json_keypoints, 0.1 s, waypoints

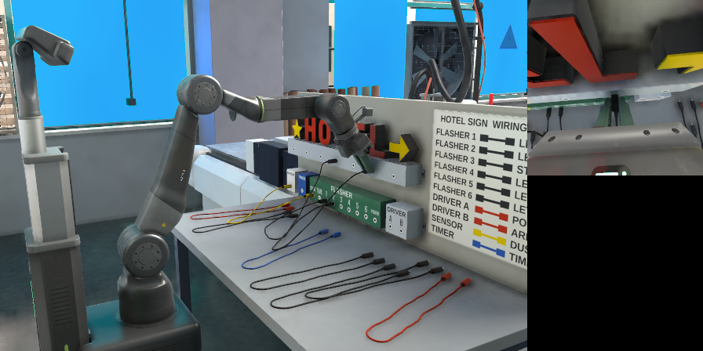R 715 -96 1080, 56 0 -83, -1 -100 0, 12. Base. Camera -210 -1261 1383, 44 87 -21, 89 -45 -2
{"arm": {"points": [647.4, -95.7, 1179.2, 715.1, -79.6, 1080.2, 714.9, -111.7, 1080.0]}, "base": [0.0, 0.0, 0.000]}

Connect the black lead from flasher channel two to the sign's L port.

{"arm": {"points": [646.4, -96.1, 1178.6, 715.1, -75.1, 1080.2, 714.8, -117.2, 1080.0]}, "base": [0.1, -0.1, 0.000]}
